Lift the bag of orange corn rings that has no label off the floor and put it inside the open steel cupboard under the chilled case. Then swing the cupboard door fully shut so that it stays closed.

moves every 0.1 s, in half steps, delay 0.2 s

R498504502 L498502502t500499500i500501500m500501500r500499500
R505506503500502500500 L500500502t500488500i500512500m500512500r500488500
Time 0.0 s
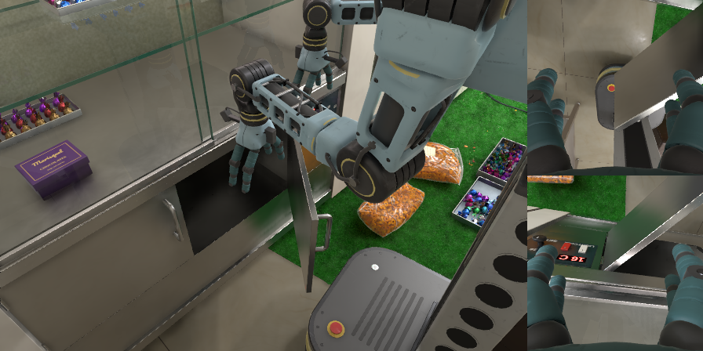C543 R527640478500600500440500420111t519434631i519566631m481566631r481434631e602580472 L491647412500600500560500580112t519566631i519434631m481434631r481566631e537591354

R510508503502506498500 L500496502502500498500
R525514503504514497500 L501486504507502493500t500489500i500511500m500511500r500489500
R541522504507522495500 L501474504510502488500t500489500i500511500m500511500r500489500
R555528506509532493500 L503464504516504486500t500489500i500511500m500511500r500489500
R566532511511538492500 L503454504520504483500t500489500i500511500m500511500r500489500
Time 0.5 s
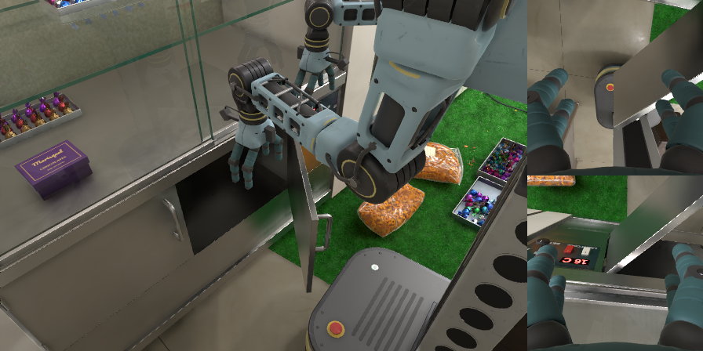C543 R530641478501600502435502424111t519434631i519566631m481566631r481434631e605580472 L491645412502600503561496579089t519552631i519447631m481447631r481553631e537591353

R571532518513542490500 L503450504522504481500t500489500i500511500m500511500r500489500
R574532526513544490500 L503446504521504479500t500489500i500511500m500511500r500489500
R571530532511544490500 L503446504521504479500t500489500i500511500m500511500r500489500e498502486
R570530537511544490500 L503446506523504479500t500488500i500511500m500511500r500489500e487504480
R568528541511544490500 L503446506523504479500t500488500i500512500m500512500r500488500e485504478
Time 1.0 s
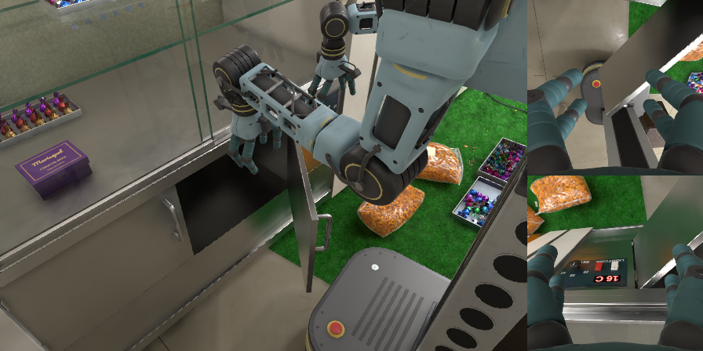C543 R544646482508599509417512445111t519434631i519566631m481566631r481434631e614581471 L492634412515597517561477576056t519535631i519463632m481463632r481537632e537592353

R567526545511544490500 L503446504523504479500t500487500i500512500m500512500r500488500e483504480
R568524549511544490500 L503446504523504479500t500494500i500513500m500513500r500487500e481504478
R568524551511544490500 L503446504523504479500t500494499i500506499m500506499r500494499e477504477
R568524553513544492500 L503446504523506479500i500506499m500506499r500494499e474504473
R568524553513544492500 L505446503523506477500t500495498i500505498m500505498r500495498e474502473
